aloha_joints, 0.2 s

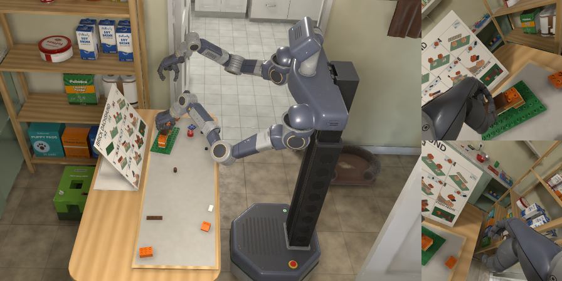R joints 42 74 -49 82 42 -94 29, 609 -303 1091, 0 0 -100, 98 -20 0, 42, tips 15 18 124, 24 75 125, 6 75 125, -10 41 66, -21 39 60. L joints -9 64 -56 58 25 -73 46, 616 -100 936, 0 -3 -100, -98 18 0, 0, tips 17 -40 106, 19 -51 108, 6 -44 71, -10 -40 63, -21 -39 57. Torso joints 592. Base. Camera 439 1408 2253, -2 -74 -67, -100 -1 4
[-0.149, 1.123, -0.978, 1.009, 0.430, -1.280, 0.800, 0.00, 0.017, -0.040, 0.106, 0.019, -0.051, 0.108, 0.006, -0.044, 0.071, -0.010, -0.040, 0.063, -0.021, -0.039, 0.057, 0.726, 1.288, -0.848, 1.423, 0.732, -1.646, 0.500, 0.44, 0.015, 0.018, 0.124, 0.024, 0.075, 0.125, 0.006, 0.075, 0.125, -0.010, 0.041, 0.066, -0.021, 0.039, 0.060, 0.592, 0.000, 0.000, 0.000]

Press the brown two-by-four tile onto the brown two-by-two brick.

[-0.148, 1.121, -0.979, 1.011, 0.428, -1.280, 0.801, 0.00, 0.018, -0.042, 0.105, 0.019, -0.049, 0.107, 0.006, -0.044, 0.069, -0.010, -0.041, 0.060, -0.021, -0.040, 0.056, 0.726, 1.288, -0.848, 1.423, 0.732, -1.646, 0.500, 0.44, 0.015, 0.017, 0.124, 0.024, 0.075, 0.125, 0.006, 0.075, 0.125, -0.010, 0.041, 0.066, -0.021, 0.039, 0.059, 0.592, 0.000, 0.000, 0.000]
